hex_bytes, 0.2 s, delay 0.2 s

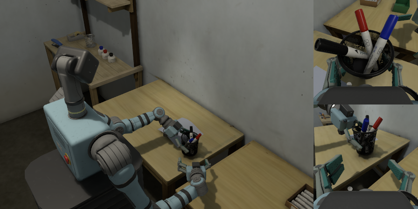R 141 1069 1029, -1 34 94, 100 0 1, 114. L 139 1073 1151, 71 58 -41, -50 0 -86, 87. Camera 1139, -2 58 82, 100 3 0

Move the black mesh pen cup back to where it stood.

8008008008008008000C17716A16519708016F2589
